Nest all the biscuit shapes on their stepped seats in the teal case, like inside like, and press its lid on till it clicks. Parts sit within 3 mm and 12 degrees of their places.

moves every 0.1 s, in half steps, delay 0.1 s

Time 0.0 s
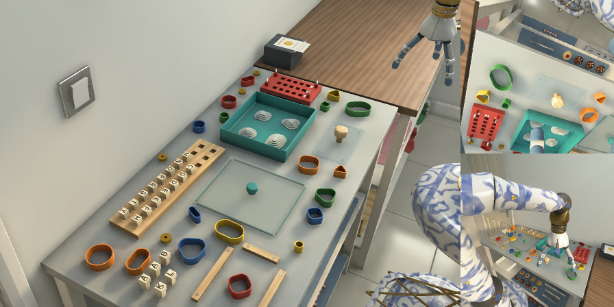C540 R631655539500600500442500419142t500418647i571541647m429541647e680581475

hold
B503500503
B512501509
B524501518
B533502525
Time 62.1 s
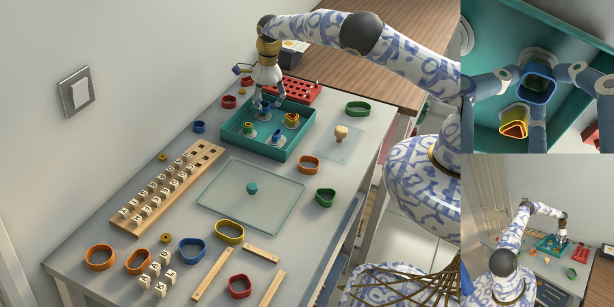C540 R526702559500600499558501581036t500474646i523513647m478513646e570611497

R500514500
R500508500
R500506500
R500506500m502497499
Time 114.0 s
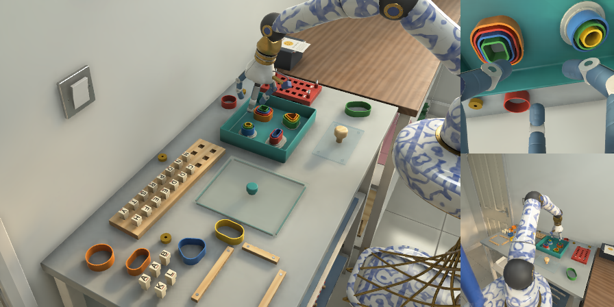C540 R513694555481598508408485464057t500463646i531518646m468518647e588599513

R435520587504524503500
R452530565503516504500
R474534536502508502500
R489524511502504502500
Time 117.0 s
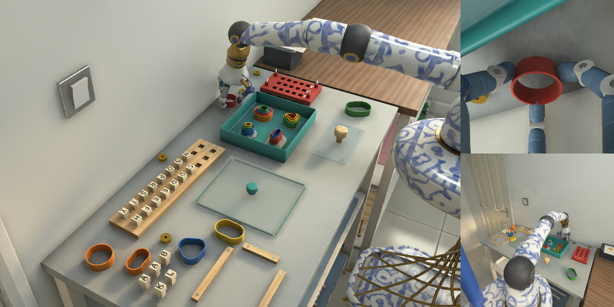C540 R498705577488598518401489494046t500468646i527516646m474515646e577632528

R524442424500564500500
R527464414500570500500e501460413
R529486411500572500500
R528496408500572500500
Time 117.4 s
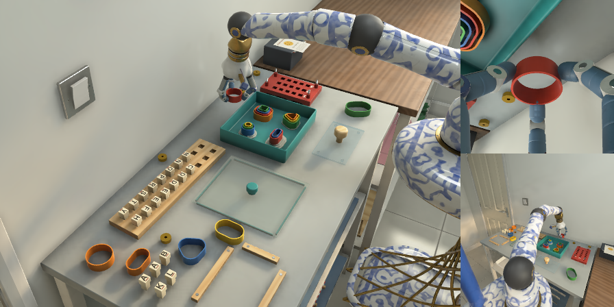C540 R503693562496598521407488535046t500468646i527516646m474515646e577620513

R530502407500568498500
R530504409500562498500
R524508424500546500500
R516514452500526500500
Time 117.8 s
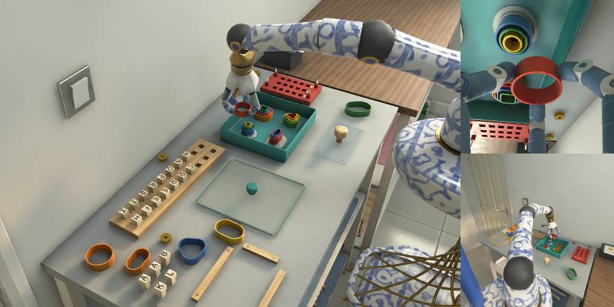C540 R510694542507598521436488576046t500468646i527516646m474515646e578617497

R509514477500512500500
R503508494
hold
R500500500498500498500
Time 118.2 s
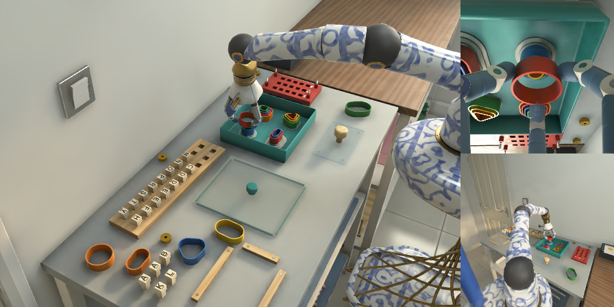C540 R512696535509598520446488583046t500468646i527516646m474515646e579616492

hold
R500500500500500500500
R502500502500500500500
R503502506498500500500
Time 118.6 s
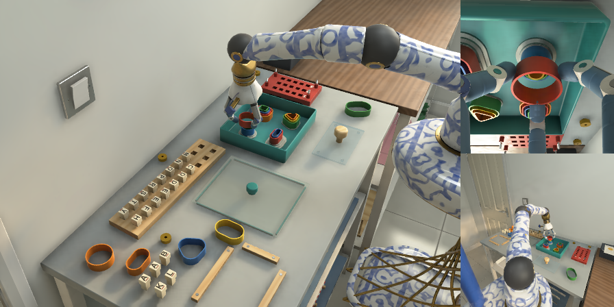C540 R512696535510598519446489584046t500468646i527516646m474515646e579617493

R503510508496500501500m509494497
R505518505
R502524502
R500530500
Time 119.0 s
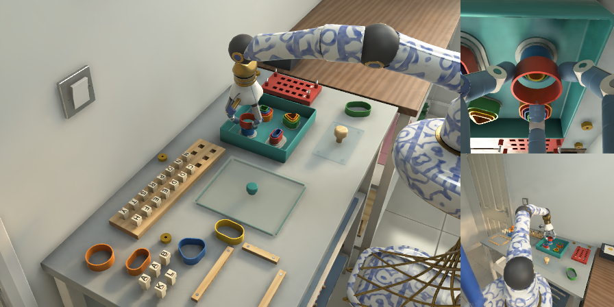C540 R513698536510598518446490584046t500468646i527516646m474515646e579617494

R500528502
R502522502
R502514500
R500510498
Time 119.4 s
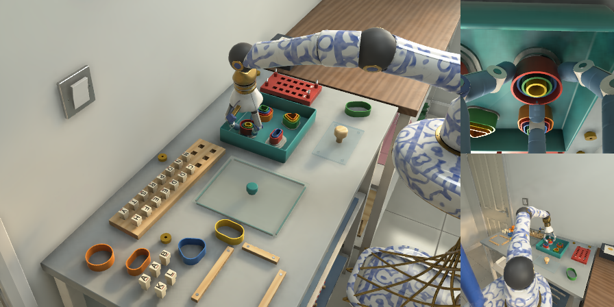C540 R513704537510598518446490584046t500468646i527516646m474515646e578620494

R500506500
R500504500
R500504500
hold
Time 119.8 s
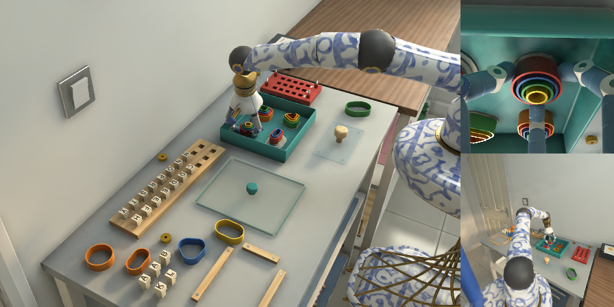C540 R513706537510598518446490584046t500468646i527516646m474515646e578620494

hold
Rt500506499i493495498m507496498
Rt500502499i498498499m502499499
Rt500499500i501500500m499500500
Rt500499500i501501500m499501500
Rt500498500i501501500m499501500
Rt500498500i502501500m498501500
Rt500497500i503501500m497501500
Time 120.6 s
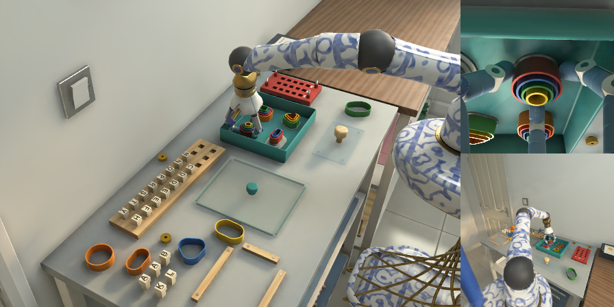C540 R513706536510598518446490584050t500466647i528517647m472516646e578620494

Rt500498500i503501500m496502500
hold
hold
R500496500
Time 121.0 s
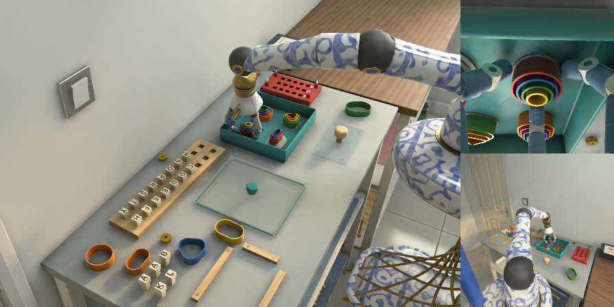C540 R513706536510598518446490584057t500464647i531518647m468518647e578621494

R500486500
R500472500
R500456500
R500446500
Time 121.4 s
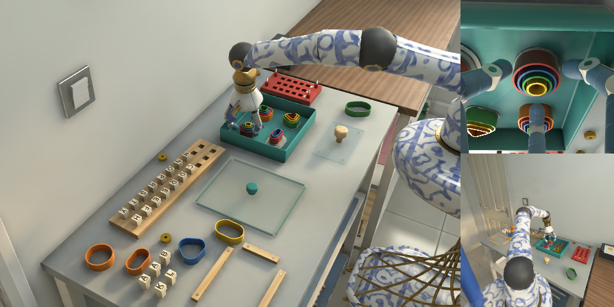C540 R513702536509598518446490584057t500464647i532518647m468518647e578619494

R502452500
R502466502500500498500
R500480502
hold
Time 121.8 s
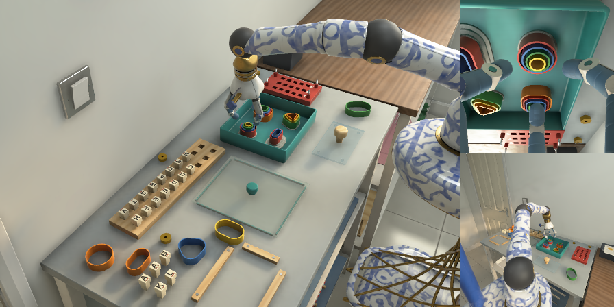C540 R513693536510598518446490584057t500464647i532518647m468518647e580615494

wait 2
B500501500
B500504500
B500509500
B500514500
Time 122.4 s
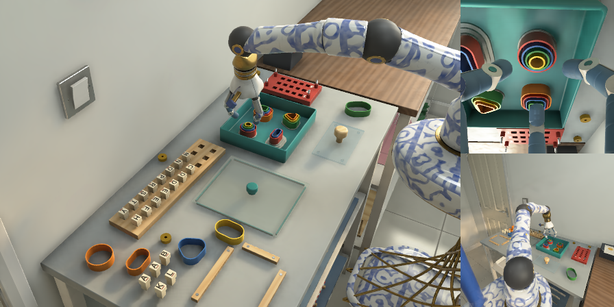C540 R513693536510598517446491584057t500464647i532518647m468518647e579615494

B500518500
B500522500
B500527500
B500531500
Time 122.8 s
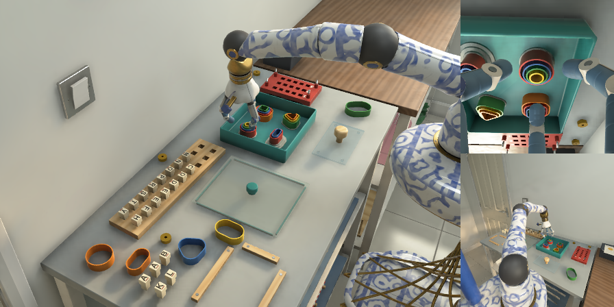C540 R509693530510598517446491584057t500464647i532518647m468518647e576615487

B500535500
B500538500
B500541499
B500544499
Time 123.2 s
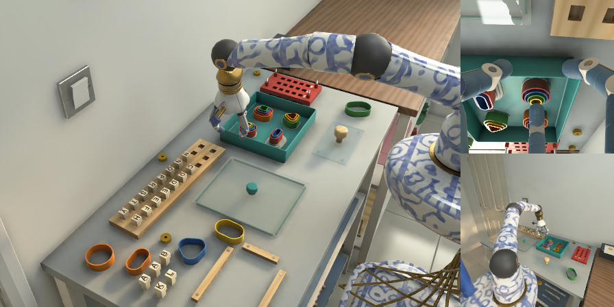C540 R502693516510598517446491584057t500464647i532518647m468518647e568615474

B500547500
B500549500
B500550500
R500500500 B500552500
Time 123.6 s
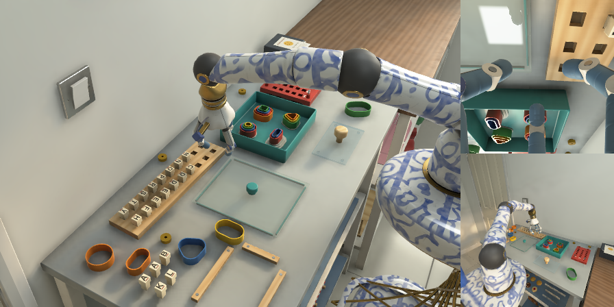C540 R492693499510598518446491584057t500464647i532518647m468518647e559615457

B500553500
B500553499
B500553500
B500554500
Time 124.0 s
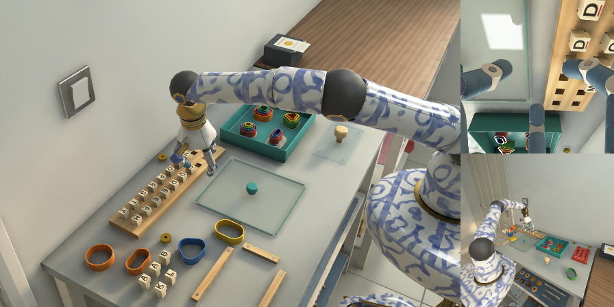C540 R479693477510598518446491584057t500464647i532518647m468518647e545615432

B500553500
B500552499
B500550500
B500549500
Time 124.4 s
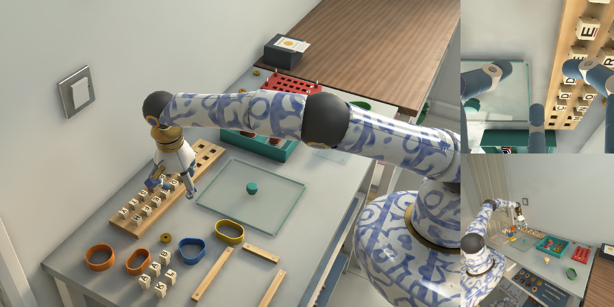C540 R468693457510598517447491584057t500464647i532518647m468518647e533615412

B500546500
B500544499
B500541500
B500538500
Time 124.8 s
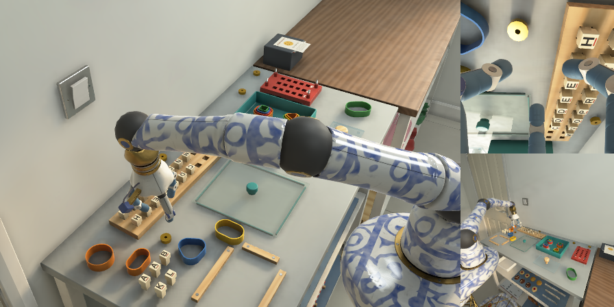C540 R459693441510598518447491584057t500464647i532518647m468518647e526615399

B500534500
B500530500
B500526500
B500522500
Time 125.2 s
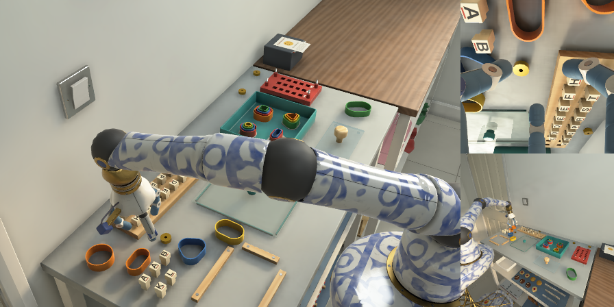C540 R452693428510598518447491584057t500464647i532518647m468518647e519615386

B500518500
B500513500
B500508500
B500504500
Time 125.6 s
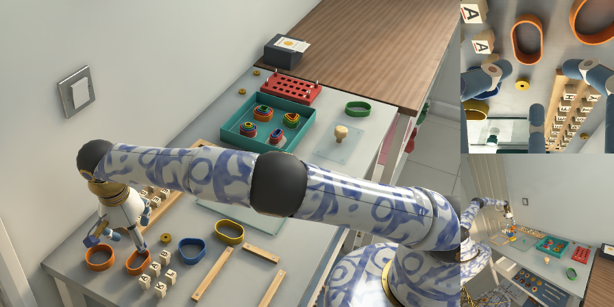C540 R448693421510598518447490584057t500464647i532518647m468518647e515615379

hold
hold
R492488499498500502500t500498500i502501500m499501500
R475478497497502504500t500493500i506504500m494504500
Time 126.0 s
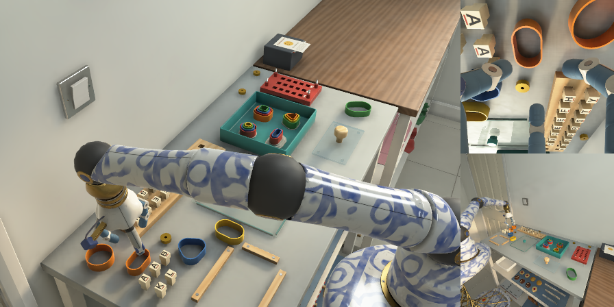C540 R447692420510598517447491584057t500463647i532518647m468518647e514615378

R441486494490508513500
R410502494485514524500
R412530493481516527500i502501500
R435548495483514526500
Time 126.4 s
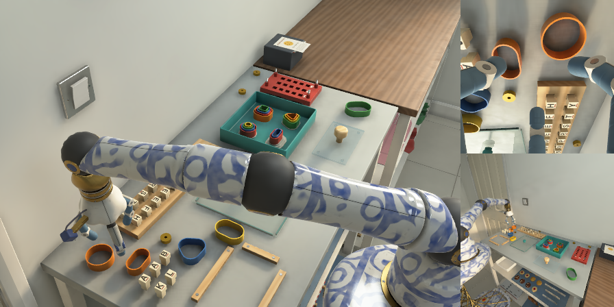C540 R435690419501599511452491588069t500457647i537522647m463521647e511621386

R461548497488508520500
R486536498493504511500
R496520501
hold
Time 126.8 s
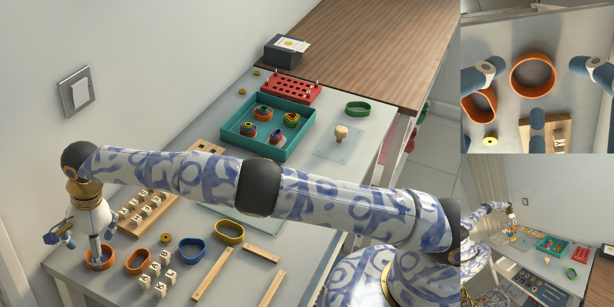C540 R426700418489599503460493591071t500457647i537522647m462522646e509628391

hold
hold
R507504507t500502500i497498500m503499500
R514510512t500506499i493496499m507496499
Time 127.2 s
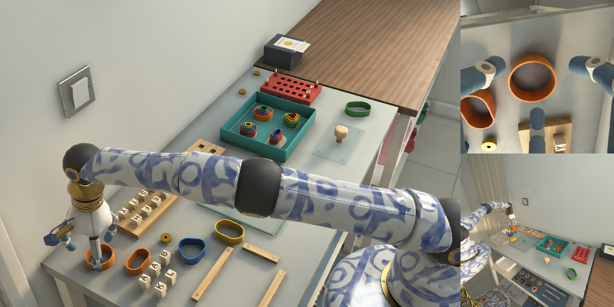C540 R425700418488599502460493591071t500457647i537522647m462522646e509628391

R513518510t500502500i498499500m502499500
R507524507t500499500i502501500m499501500
R504528503
R502524502i502501500m498501500
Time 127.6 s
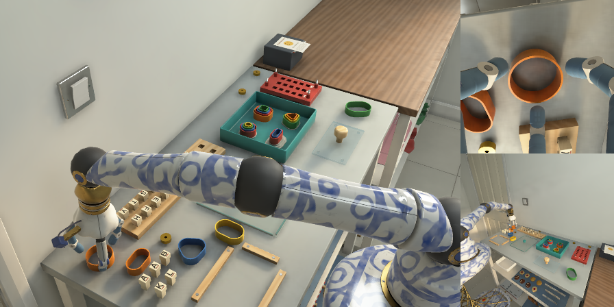C540 R428705420488599502460493591065t500459646i535520646m465521646e510626390

R500516500
R500510500
hold
hold
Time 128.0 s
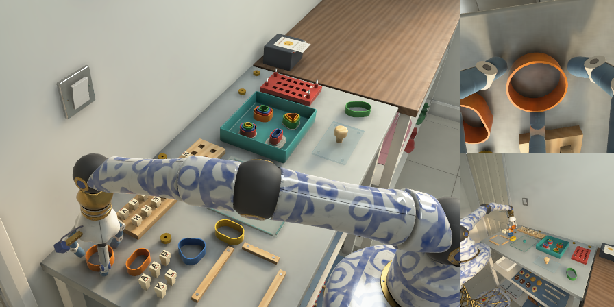C540 R428708420488599502460493591067t500458646i536521646m464521646e509628390

R500500500
hold
Rt500502500i498499500m502499500
Rt500505500i496497500m504498500
hold
Rt500505500i496497500m504497500
Rt500505500i496498500m504497500
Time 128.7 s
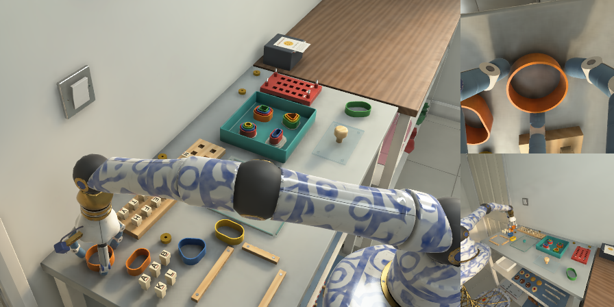C540 R428708420488599502460493591061t500462646i533519646m467520646e509628390

Rt500501500i499500500m500499500
Rt500503499i495497499m505497499
Rt500506498i491494497m509495497
R500498500t500507498i490494497m510494497
R500486500
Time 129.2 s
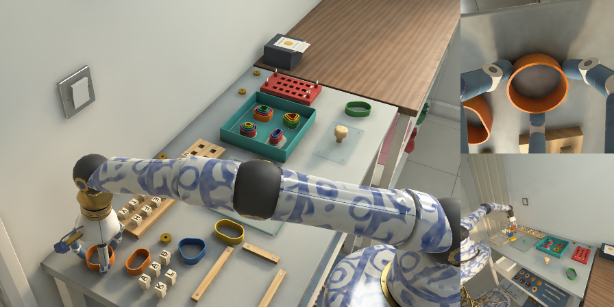C540 R428708420488599502460493591056t500464646i531518646m468518646e509628390

R500472500m509495498
R502458500
R502448500
R500446500
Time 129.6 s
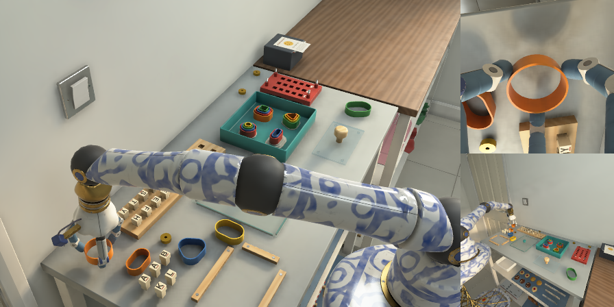C540 R428701420488599502460493591055t500464646i531517646m469518646e510625390

R500452500
R500466500
R500482500
R500492500
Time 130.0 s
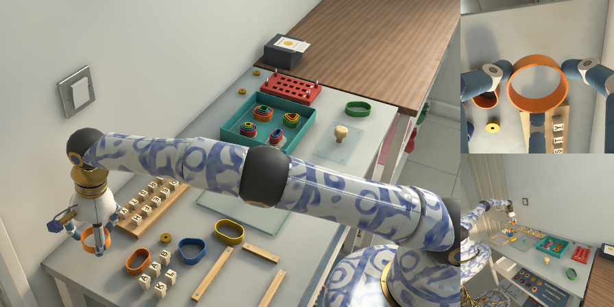C540 R428693420488599502460493591055t500464646i531517646m469518646e511621390

hold
R500498500
hold
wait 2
B500492500
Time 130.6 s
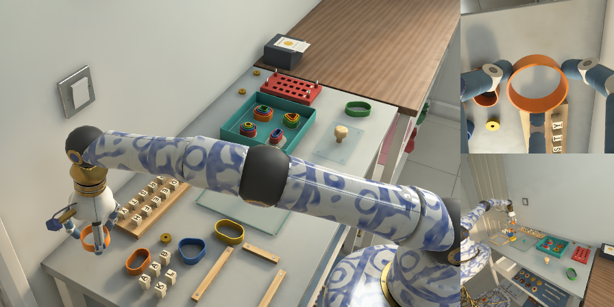C540 R428692420488599502460493591055t500464646i531517646m469518646e511621391

B500479500
B500465501
B500454501
B500448501
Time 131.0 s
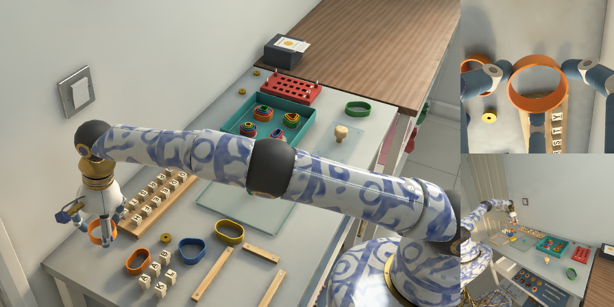C540 R432692427488599502460493591055t500464646i531517646m469518646e515621398

B500447500
B500450500
B500457501
B500469501
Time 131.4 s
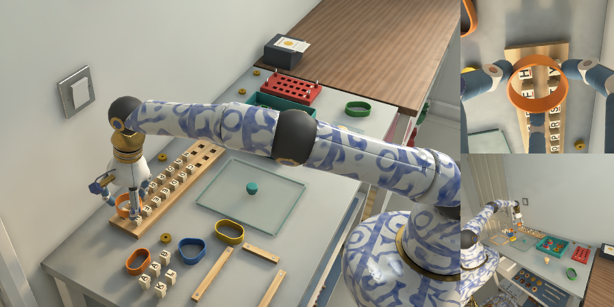C540 R443692446488599502460493591055t500464646i531517646m469518646e526621417

R500500498 B500483500
hold
hold
hold
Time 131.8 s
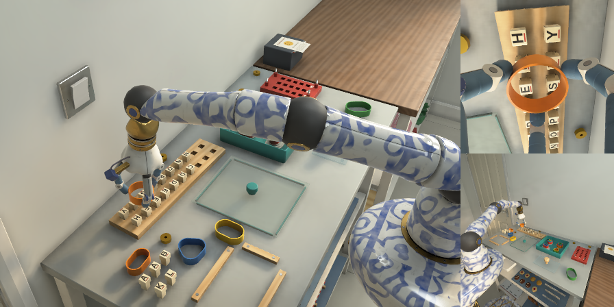C540 R447692454488599502460493591055t500464646i531517646m469518646e531621425

hold
hold
hold
R510490513
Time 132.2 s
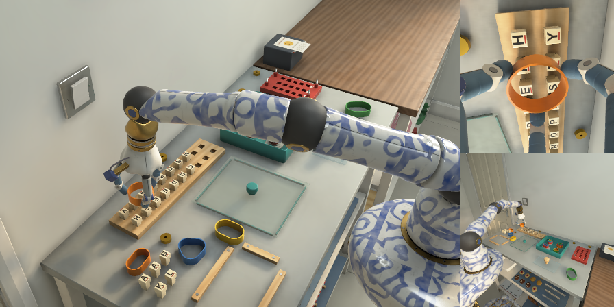C540 R447692454488599502460493591055t500464646i531517646m469518646e530621425

R524482529500498500500
R548484560500496500500
R568494588500494500500
R580498602500492500500
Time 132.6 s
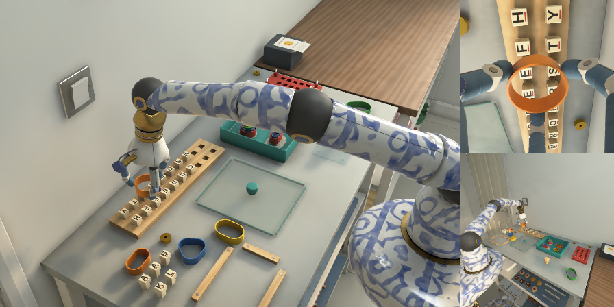C540 R452690460488599502458493591055t500464646i531517646m469518646e533615426

R582498604500490500500
R584498604500488498500
R585500606502488498500e524474545
R582500604502488500500e520482548
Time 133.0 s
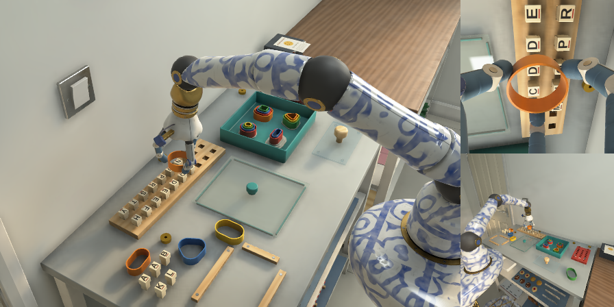C540 R470690482488599501451493587055t500464646i531517646m469518646e539604435

R582500602500488500500
R584498604500488498500
R585500606500488498500
R582500604500488500500
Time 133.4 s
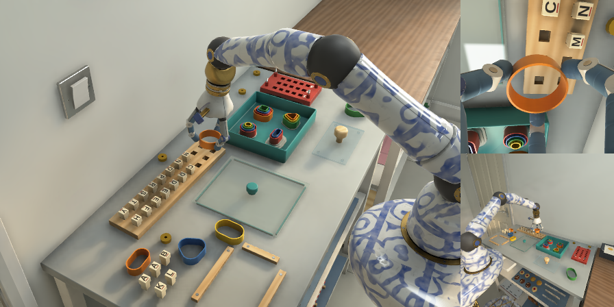C540 R488690505488599500443493582055t500464646i531517646m469518646e545600447

R582502602502490500500
R577510595502492498500
R567520582500492498500e517526554
R543526553
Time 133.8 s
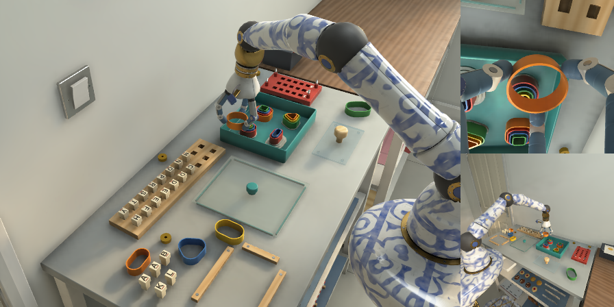C540 R506691527488599499437493577055t500464646i531517646m469518646e552602461

R520526526
R505516507
R502506502502500500500
hold
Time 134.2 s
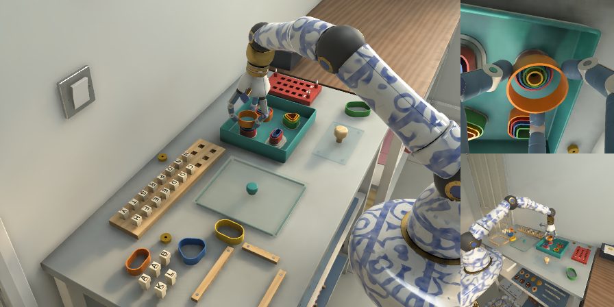C540 R512696535488599498435494576055t500464646i531517646m469518646e553606467

hold
R500502502
R501508506
R503516506
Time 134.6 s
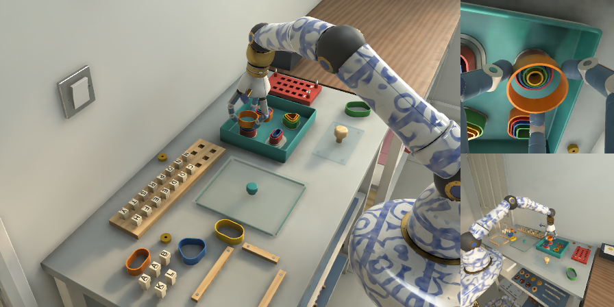C540 R512696535488599499435493576055t500464646i531517646m469518646e553606467

R501524504
R500530502
R500534500
R500530498
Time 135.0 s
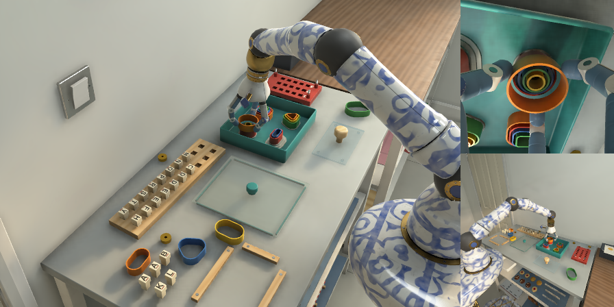C540 R512701536488599499435493576055t500464646i531517646m469518646e552609469

R500520500
R500514500
R500508500
R500506500
